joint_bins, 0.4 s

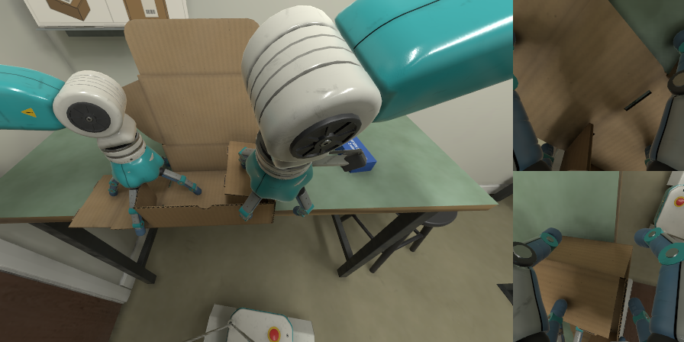R joints 73 15 -96 105 46 -78 -31, 347 10 885, 35 6 -94, -78 58 -25, 101, tips 0 -55 124, 54 0 123, 0 60 121, -62 0 121. L joints 37 51 -69 104 -126 73 71, 359 260 800, 1 0 -100, 99 16 1, 126, tips 0 87 114, 91 0 111, 0 -88 114, -90 0 112. Torso joints 549. Base. Head 8 48. Camera 153 10 1142, 66 9 -74, 14 -99 0

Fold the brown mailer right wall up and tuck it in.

128 125 130 121 134 131 122 182 128 132 128 124 128 128 128 122 129 139 128 130 128 128 128 128 128 128 128 255 128 128 128 128 128 128 128 128 128 128 128 128 128 128 128 128 128 128
